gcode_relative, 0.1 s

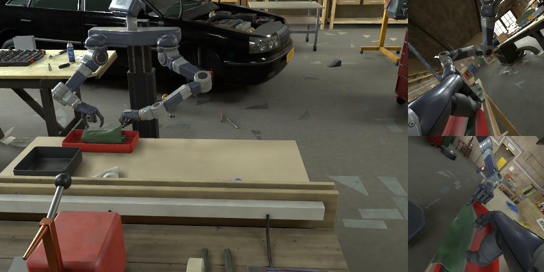R 475 -143 914, 0 13 -99, 0 99 13, 56, tips 15 11 124, 24 82 125, 6 82 125, -10 40 66, -22 39 60. L 422 -5 891, -8 -57 -82, 12 81 -57, 0, tips 13 -42 124, 17 -50 125, 6 -45 63, -10 -43 56, -22 -42 51. Base. Camera 2356 537 1744, -90 -5 -43, -5 100 -1

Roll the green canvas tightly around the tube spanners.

T1 G91 G1 X-0.1 Y9.2 Z-3.9 A-1.9 B0.1 C0.0 S55.8
T2 G91 G1 X0.0 Y0.0 Z0.0 A0.0 B0.0 C0.0 S0.6
